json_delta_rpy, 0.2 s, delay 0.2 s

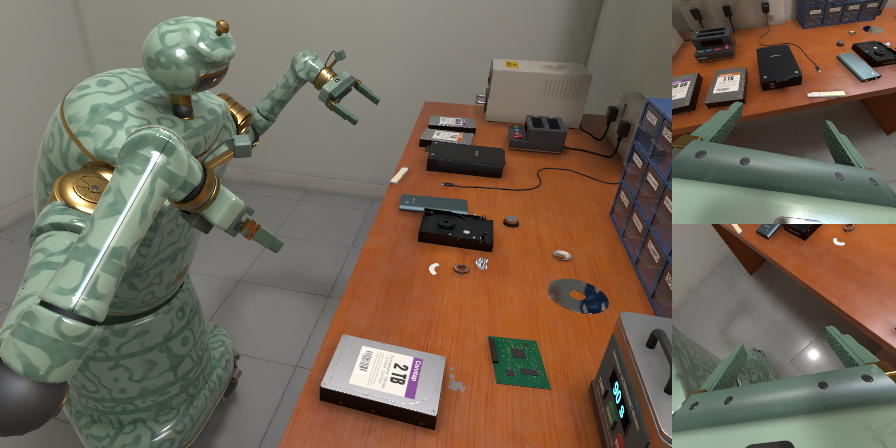R 448 -184 127, 26 63 -73, 85 -51 -14, 110. L 479 504 122, 86 -16 -49, -30 -92 -24, 110. Camera 747 -783 501, -23 84 -49, 96 26 1

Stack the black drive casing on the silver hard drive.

{"right": {"position": {"x": 34.4, "y": 30.6, "z": -6.7}, "rotation": {"roll": -2.9, "pitch": 3.2, "yaw": -5.9}}}
